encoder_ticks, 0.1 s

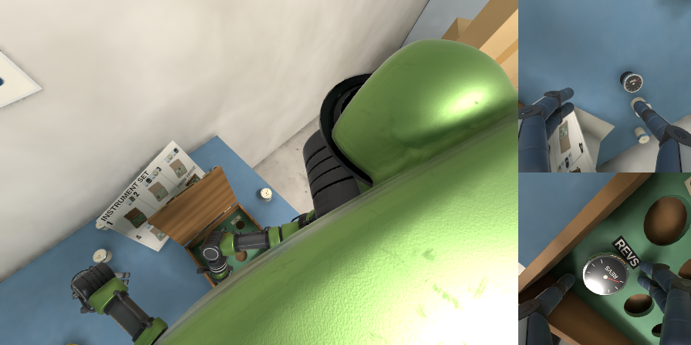R joints -51 -13 91 40 -83 80, 199 38 54, 0 0 -100, 81 -58 0, 90, tips 0 -52 145, 12 56 146, -12 54 146. L joints 11 -12 107 -30 -58 -134, 450 348 165, 11 6 -99, 65 75 12, 85, tips 0 51 146, 12 -51 147, -12 -51 147. Torso joints 816. Base. Head -43 62. Camera 78 -43 1002, 34 -32 -88, -69 -73 0
1468,1900,3087,2505,1101,2956,90,0,-52,145,12,56,146,-12,54,146,2178,1912,3271,1711,1391,520,85,0,51,146,12,-51,147,-12,-51,147,816,0,0,2048,1556,2755

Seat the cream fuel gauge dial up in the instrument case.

1469,1887,3148,2504,1063,2986,90,0,-53,145,12,53,147,-12,54,147,2201,2032,3126,1764,1424,440,80,0,51,146,12,-51,147,-12,-51,147,816,0,0,2048,1556,2755
